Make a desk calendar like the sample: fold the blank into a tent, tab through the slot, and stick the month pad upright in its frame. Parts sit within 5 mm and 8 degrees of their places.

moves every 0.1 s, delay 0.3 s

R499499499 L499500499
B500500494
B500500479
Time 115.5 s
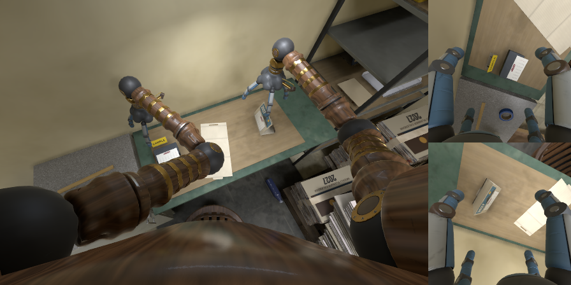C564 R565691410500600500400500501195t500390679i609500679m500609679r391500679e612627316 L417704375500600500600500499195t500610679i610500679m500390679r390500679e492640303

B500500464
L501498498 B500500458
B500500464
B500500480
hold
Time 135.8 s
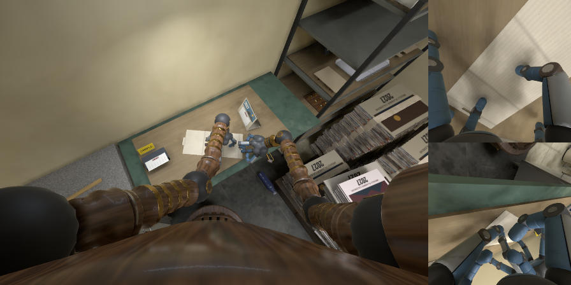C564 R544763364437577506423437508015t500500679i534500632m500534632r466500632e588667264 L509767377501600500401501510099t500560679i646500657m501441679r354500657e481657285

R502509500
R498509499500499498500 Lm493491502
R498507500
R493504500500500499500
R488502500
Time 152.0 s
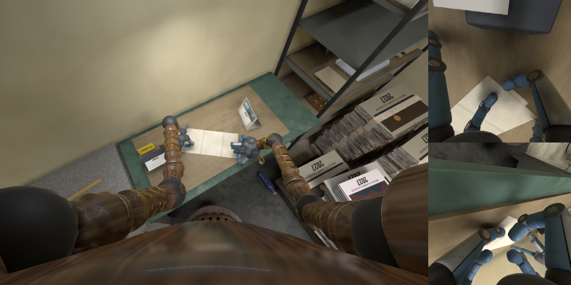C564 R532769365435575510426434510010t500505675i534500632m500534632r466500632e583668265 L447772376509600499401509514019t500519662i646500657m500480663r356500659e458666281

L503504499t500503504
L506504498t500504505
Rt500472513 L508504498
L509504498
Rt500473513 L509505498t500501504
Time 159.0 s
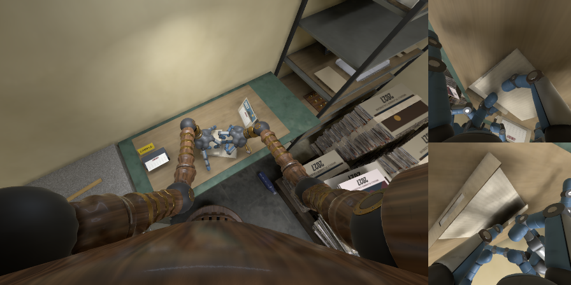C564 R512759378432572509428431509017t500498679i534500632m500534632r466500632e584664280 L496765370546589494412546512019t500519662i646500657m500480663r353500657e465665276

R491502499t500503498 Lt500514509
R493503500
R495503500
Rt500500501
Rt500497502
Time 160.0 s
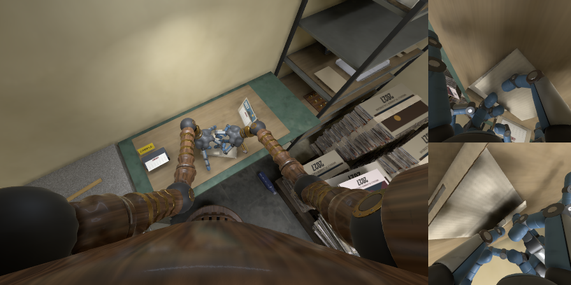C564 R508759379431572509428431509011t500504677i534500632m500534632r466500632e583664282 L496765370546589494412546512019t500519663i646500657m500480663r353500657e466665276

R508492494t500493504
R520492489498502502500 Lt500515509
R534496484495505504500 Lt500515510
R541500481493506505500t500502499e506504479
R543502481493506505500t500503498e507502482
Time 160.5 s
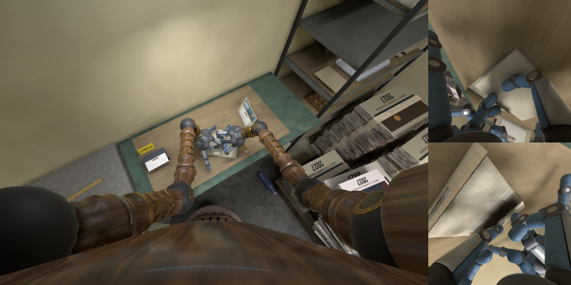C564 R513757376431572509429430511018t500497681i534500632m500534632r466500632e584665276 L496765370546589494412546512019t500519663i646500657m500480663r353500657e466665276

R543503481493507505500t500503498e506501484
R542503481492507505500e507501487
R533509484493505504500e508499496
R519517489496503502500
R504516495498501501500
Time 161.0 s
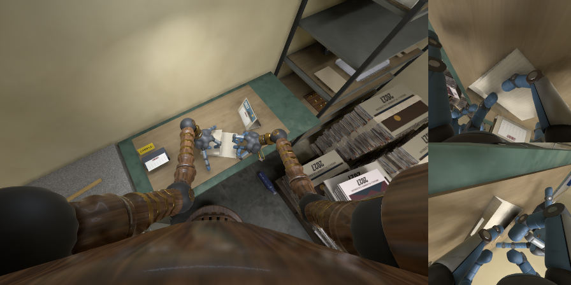C564 R535758366425566511439426529015t500500679i534500632m500534632r466500632e585668264 L496765370546589494412546512019t500519663i646500657m500480663r353500657e466665277

R492509499 Lt500515509
R488504501
R487501501 L499506497
R488501500
R489502500
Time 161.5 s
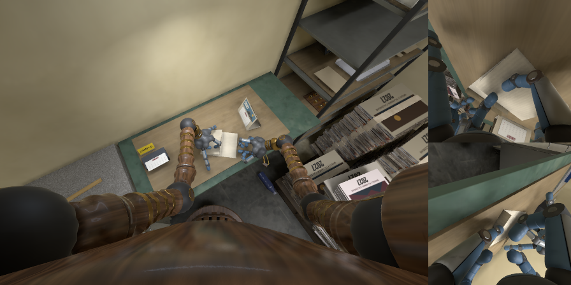C564 R537764364424564510442426533015t500500679i534500632m500534632r466500632e586667267 L496765370546589494412546512019t500520663i646500657m500480663r353500657e465665277

R491505500
R494508500
R497510500
R498510500t500499501 Lt500515510
R499508500
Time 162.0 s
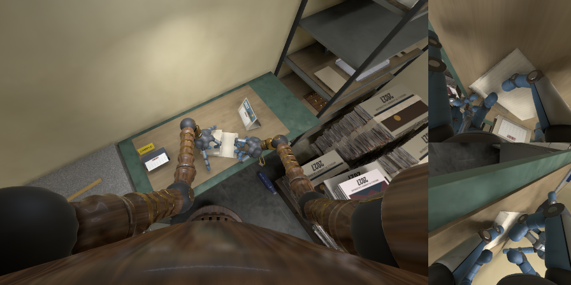C564 R533766365424564510442426533014t500501678i534500632m500534632r466500632e585667269 L496765370546589494412546512020t500520663i646500657m500480663r353500657e465665277

R499506499
R498504500t500491505
R498503500t500490506
Rt500489507
Rt500487508
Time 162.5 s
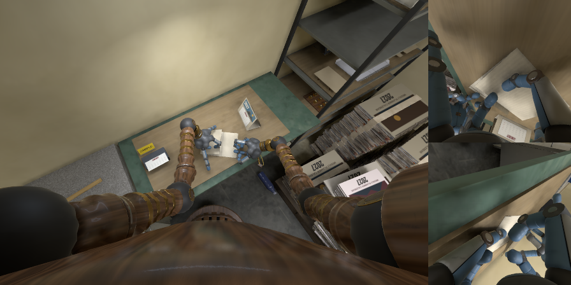C564 R533770365424564510442426533006t500509673i534500632m500534632r466500632e585666272 L496765370546589494412546512020t500520663i646500657m500480663r353500657e466665277

Lt500516509m500499500
Rt500486508 L498502497t500523508m500493500
Rt500484508 L496496498499499499500t500531508m500488500
Rt500483509 L490489500500499501500t500535509m500484506
Rt500482509 L485484501500499502500t500531508
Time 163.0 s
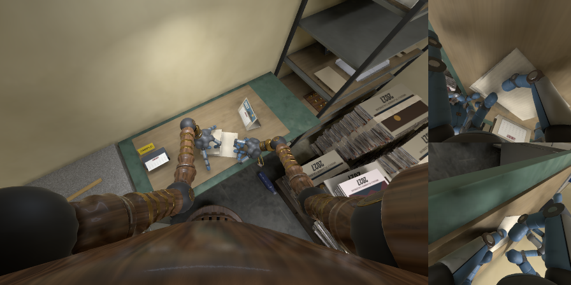C564 R533770365424564510442426533005t500510674i534500632m500534632r466500632e585666272 L496764370546589494412546512025t500524664i646500657m500479663r353500657e465665277

Rt500481510 L480488501500499504500t500512500
Rt500479511 L475499502501499506500t500499497
Rt500476512 L474508502501500507500t500482495e499499504
L477512501501500508500t500481497e502498506
L486513501501500506500t500485498
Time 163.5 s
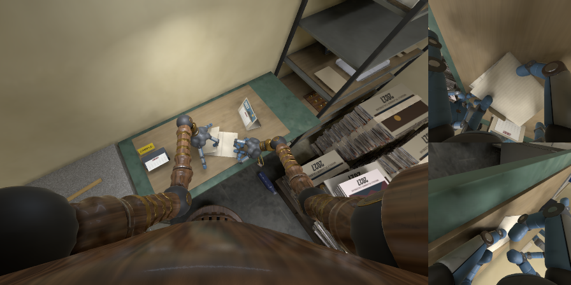C564 R533769365424564510442426533006t500508674i534500632m500534632r466500632e585666271 L487760371540592496409540511075t500558671i646500657m500463668r353500657e462667273

R499504497t500473513 L495514500500500503500t500494500
Rt500471513 L499512499500500502500t500498500m500499500
Rt500470514 L501508499
Rt500468514 L504504499
Rt500467514 L508502498
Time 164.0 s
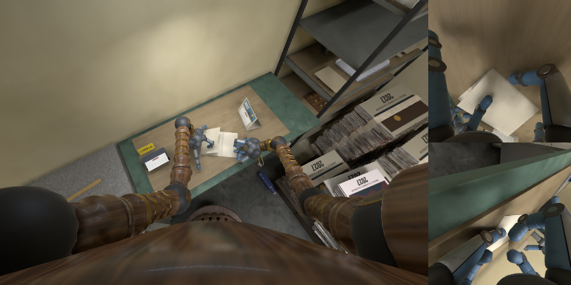C564 R533769365424564510442425533008t500507675i534500632m500534632r466500632e585666271 L480767371532595496406532511055t500538668i646500657m500463668r353500657e463666276

Rt500468513 L511502498t500501502
Rt500466514 L512502498
Rt500467514 L511501498t500502503m501499500
Rt500464515 L509502498
Rt500463515 L507502498t500501502
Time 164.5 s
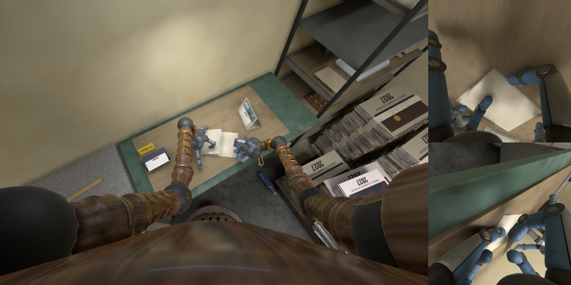C564 R533769366424564511442425533010t500505675i534500632m500534632r466500632e585666271 L484768372531595497405531511054t500536667i646500657m500463668r353500657e464666276

Rt500463515
Rt500463515 Lt500499501
Rt500463515 Lm500499501
Rt500462515
L505499498t500499501m499499501
L505494498500500497500
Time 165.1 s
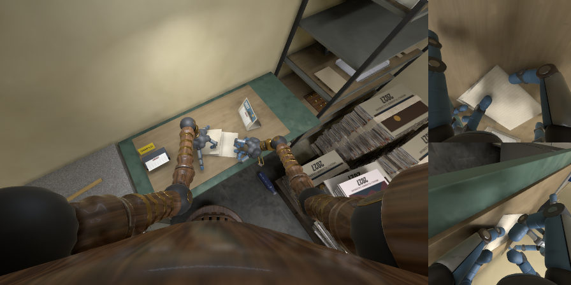C564 R533769366424564511442425533011t500504675i534500632m500534632r466500632e586666272 L485767372530595497405530511057t500539668i646500657m501462668r353500657e465666276

Rt500462515 L504486498499500494500t500497500
L504478498499500492500t500495498
Rt500462515 L506474498499500489500t500493497e501500499
Rt500463515 L507474498498501487500t500492496m500501499
L510474499498501485500t500491496
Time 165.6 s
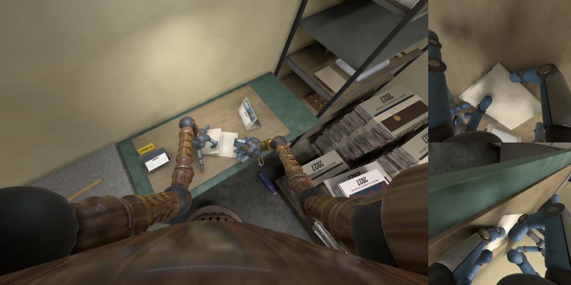C564 R533768365424564511442425533011t500504675i534500632m500534632r466500632e585666271 L486763371534594496407534511062t500543671i646500657m500461669r353500657e463667273

Rt500465514 L512475499498500482500t500491496m500501500
Rt500466514 L515477497499502481500t500491496
Rt500467513 L518480495501505481500t500492497
Rt500466514 L522487494504508485500
L525494492508511491500t500501503
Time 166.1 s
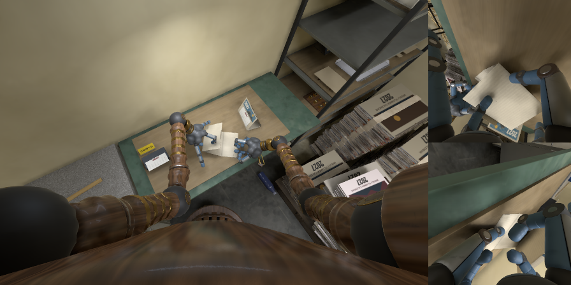C564 R534768366424564511442425533011t500503676i534500632m500534632r466500632e586666271 L489748371556583494418556510056t500538668i646500657m500462668r353500657e462667275

Rt500467514 L524499492508511496500t500504505e502501494
Rt500467514 L515502494507508500500t500504503e502501495
Rt500468514 L507502496505504501500t500503501e501500496
Rt500469514 Lt500502499e500500499
L500500499500500499500
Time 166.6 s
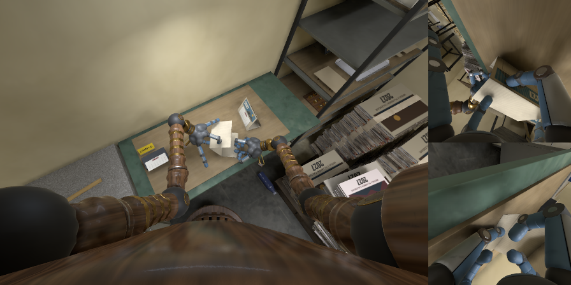C564 R533768366424564511442425533011t500504675i534500632m500534632r466500632e585666271 L500743368567574492431566529051t500534668i646500657m500462668r353500657e462667272

Rt500470513 Lt500501499
Rt500470513
Lt500502500
hold
Rt500468513 L500500499
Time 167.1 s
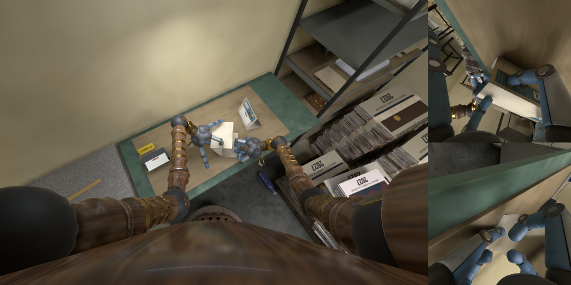C564 R533769366424564511442425533010t500505675i534500632m500534632r466500632e585666271 L501744367567574493431565532055t500537667i646500657m500462668r353500657e462667271

Lt500499500
Lt500498499
Rt500471514
Rt500472514 Lt500498499
Rt500473513 L499502500m500504495
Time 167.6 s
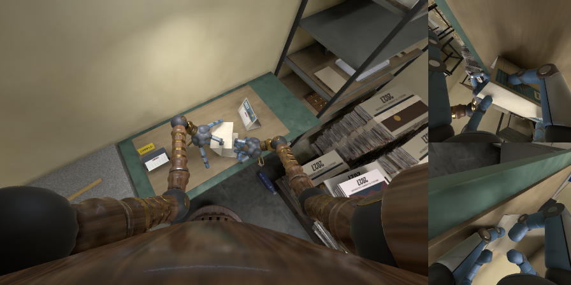C564 R533769366424564511442425533010t500505675i534500632m500534632r466500632e585666271 L501744367567574493431565532056t500538667i646500657m500462668r353500657e462667271

Rt500470513 L497509500500500499500t500499500
Rt500468513 L494515501499499498500t500500501m500504495
L491517502498498496500m500504498
Rt500470513 L490517503497497494500m500504500
Rt500472513 L491517503496496494500m500505500
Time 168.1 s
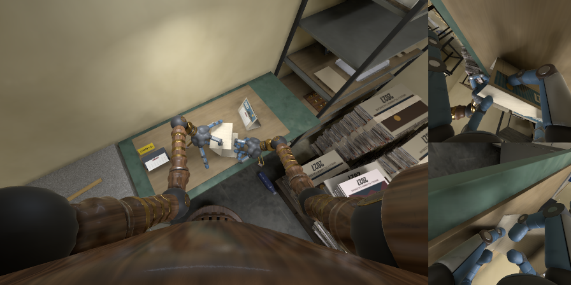C564 R533769366424564511442425533009t500505675i534500632m500534632r466500632e585666271 L500748367568573492432567531050t500537667i646500657m500467663r353500657e462667273

R498504497 L492516502496496494500m500505500
R498498499499498499500t500473513 L493515501496497494500m500505500
R498491500 L495511501497498495500m500505500
R499485499 L498506501m500505500
R500482498t500477509e503501493 L499504499m500505500
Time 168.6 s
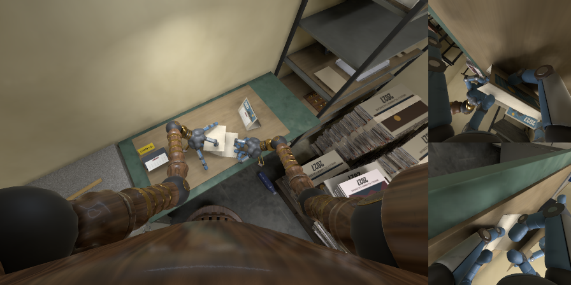C564 R533768366424564510442426533014t500501677i534500632m500534632r466500632e586666271 L496757369577563492440577522044t500537667i646500657m500473663r353500657e461664285

R500483497500499500500t500488505e504500495 Lm500502500
R500486497t500497501e502500497 Lt500494495i499500501m500503497r502500502
R499492498 Lt500491493i495500504m500507494r507500506
Rt500509497 Lt500489492i491500507m500511492r507500506
Rt500507498 Lt500494496r508500506
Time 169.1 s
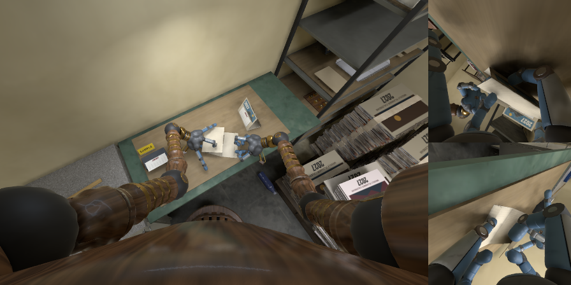C564 R533759365424564508441426532037t500478688i534500632m500534632r466500632e585667265 L496759369578561492441578521037t500536666i646500658m500479663r354500657e460663287

Rt500512495 Lt500496498i492500506m500507497r508500506
Rt500515493 Lt500497500i492500506m500504500r508500506
Lt500497500i492500505r508500505
Lt500497500i492500505m500503501r508500505
Lt500496499i492500505m500504499r508500505
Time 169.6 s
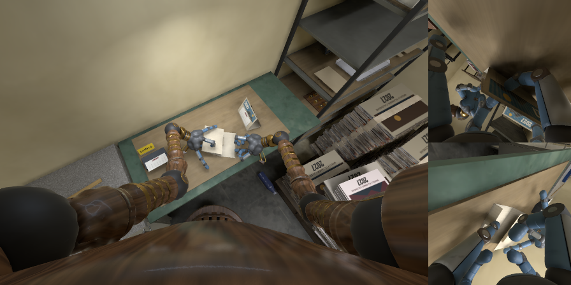C564 R533759365424564508441426532021t500494682i534500632m500534632r466500632e586667265 L496759369578562492441578521016t500525659i634500667m500489656r366500667e460663286

Lt500496499i492500505m500505498r508500505
Lt500495498i491500505m500506497r508500504
Lt500495498i494500503
Lm500507496r504500502
Lt500495498i497500501r504500502
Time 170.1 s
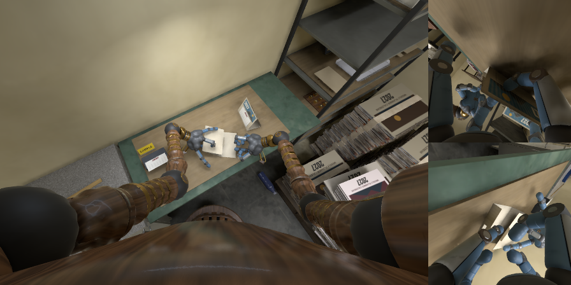C564 R533759365424564508441426532015t500500679i534500632m500534632r466500632e586667266 L496759369578561492441578521014t500524661i622500675m500490658r378500674e460663287

Lm500508496
Lt500494497i498500501m500508495
Lm500509495
hold
hold
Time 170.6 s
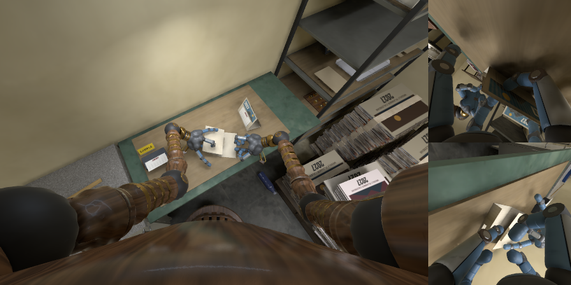C564 R533759365424564508441426532015t500500679i534500632m500534632r466500632e586667266 L496759369578561491441578521013t500524662i616500677m500490660r384500677e460663287

R497505498
R495510497
R496509498
R499506498
R504504498
R506502498 Lt500493496m500509493
R507501498
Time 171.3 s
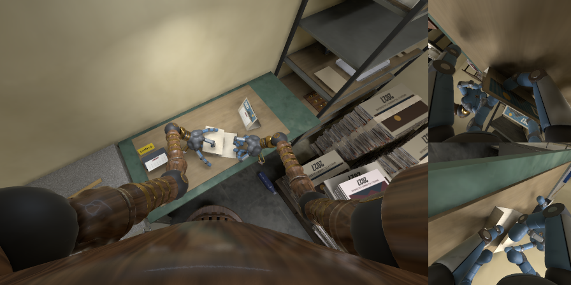C564 R531763365424564508441426532014t500501678i534500632m500534632r466500632e585667267 L496759369578561491441578521013t500524663i616500677m500491660r384500677e460663287

R506500499t500495503
R503496499t500494504
R500493499t500493504
R502491498t500494503
R506492498t500499501
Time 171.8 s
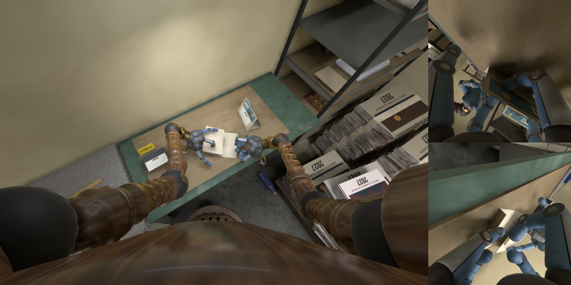C564 R534763365424564508441426532011t500503677i534500632m500534632r466500632e586667267 L496759369578561491441578521013t500524663i616500677m500491660r384500677e460663287

R512497497t500502499
R515503496
R511512498
R503519499
R496516499
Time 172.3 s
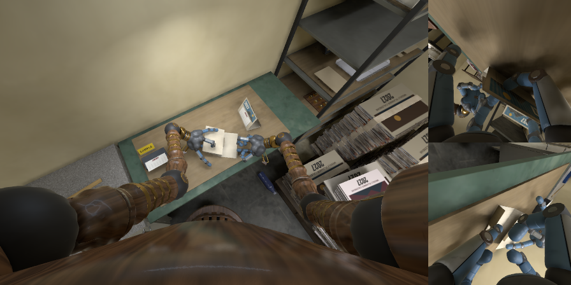C564 R539761364424564508441426532016t500499680i534500632m500534632r466500632e587667266 L496759369579561491441578521013t500524663i616500677m500491660r384500677e460663287

R492508500
R494502499500500499500
hold
hold
hold
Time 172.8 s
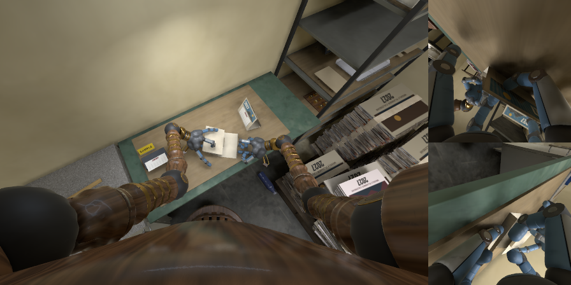C564 R539768364424564508441426532014t500500679i534500632m500534632r466500632e588665271 L496759368578561491441578521013t500524663i616500677m500491660r384500677e460663286

L501498498500500503500
L504496498501500506500
L507493498501500510500t500494497m500510492
L510491497501500514500e510505477
L514490497502500516500e509505476
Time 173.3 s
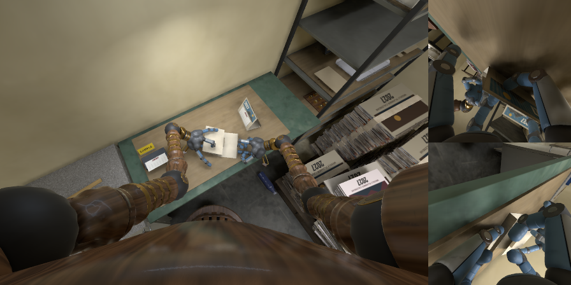C564 R539768364424565508441426532014t500501678i534500632m500534632r466500632e588666271 L496759368577564492439576521013t500524663i616500677m500491660r384500677e461664283

Rt500498501 L516491497503500517500e507504479
L516492496503500517500t500493496m501509494e507502484
L517493497502500517500
L518496497502500517500
L518498496502500517500
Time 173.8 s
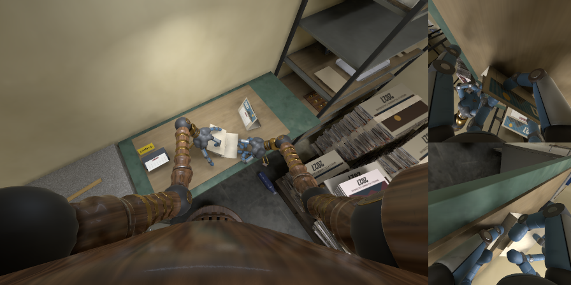C564 R539768364424564508441426532014t500500679i534500632m500534632r466500632e588665271 L502755368555583494420555523012t500524663i616500677m499492658r384500677e464667271

L518499496502500518500
L518501496502501518500
L518504496502501518500
Rt500498501 L516505496502500516500
L509504497501500510500
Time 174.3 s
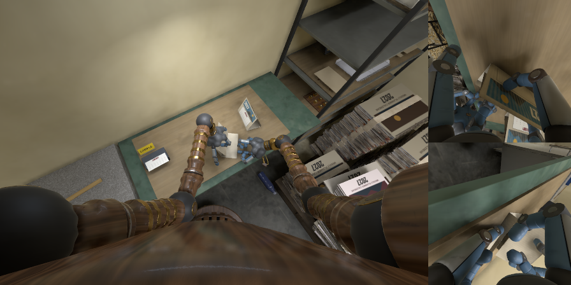C564 R539768364424565508441426532014t500500679i534500632m500534632r466500632e588665271 L510753367525597498406525524012t500523662i616500677m500491659r384500677e471665268

L502503498t500495498m501511491
hold
Rt500497501
hold
Lm501510492
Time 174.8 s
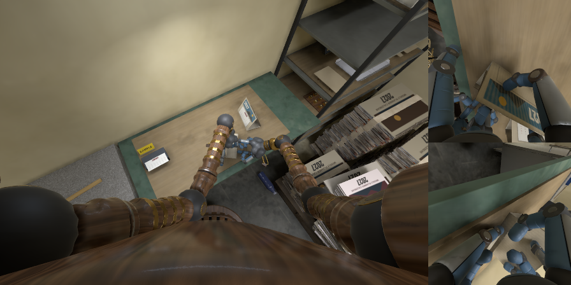C564 R538768364424564508441426532014t500501678i534500632m500534632r466500632e587666271 L515753367506600501403505524012t500523662i616500677m500491660r384500677e476663269

Rt500498501 L498500498499500496500t500498499m500505496
Rt500499501 L498496497497499490500t500501500m500499500e497502499
Rt500499501e504498504 L500495496498502491500e498501499
L504497495500508496500t500502500m500498500
Rt500498502 L506500495501511499500t500502500m500497500
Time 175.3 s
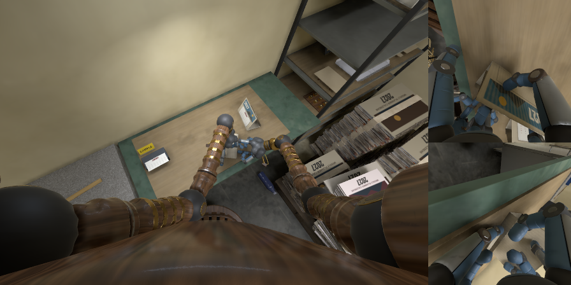C564 R538768364424564508441426532014t500500678i534500632m500534632r466500632e587666271 L515753366510600500403509524012t500523662i616500677m499491660r384500677e475664268

L506501495502511499500t500504500m500496500
L506501495501509499500t500508500i515500492m501484501r485500492
Rt500496502 L507500496501506500500t500508500i522500487m501482502r480500488
Rt500497501 L505500497501503500500t500506500i522500486m501483502r479500487
L501500498t500501500i517500487m501499501r482500487
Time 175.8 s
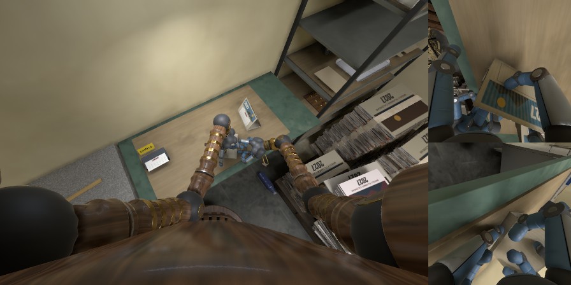C564 R538768364424564508441426532014t500501679i534500632m500534632r466500632e588665271 L518752364516599498409515539023t500528663i616500677m499486661r384500677e474664268

Lt500494498i507500495m500513496r492500494
Rt500497501 Lt500487494i497500502m500524488r501500500
Lt500483491i492500506m500526483r505500504
L501499498t500490494i495500504m500515489r502500502
L504499496500500501500t500500501i503500498m500496501r497500498
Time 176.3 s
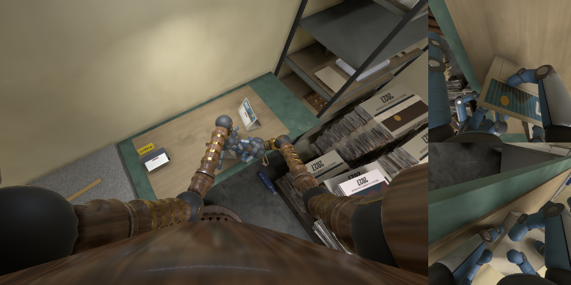C564 R538768364424565508441426532014t500500679i534500632m500534632r466500632e588665271 L520752363516599498411515543035t500532662i643500660m500478661r358500661e474664268

Rt500497502 L506499496t500507505i508500493m501482507r494500495
R498500499 L505500497t500509506i508500493m501479508r494500495
L503500498500501500500t500509505m501482506
L502500498t500506503m500492502
hold
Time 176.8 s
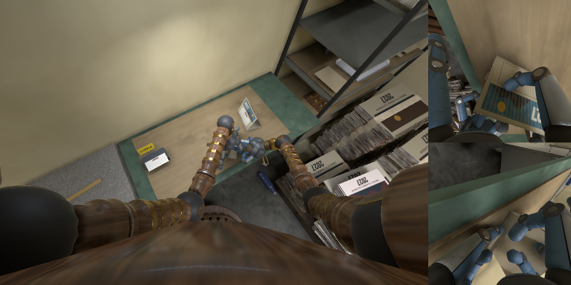C564 R539768364424565508441426532015t500500679i534500632m500534632r466500632e588665271 L522752363514599499410514542032t500529661i642500661m500478660r357500660e475664268

L500500499
L500500499t500499500
Rt500496502
Lt500498499
Lt500498499
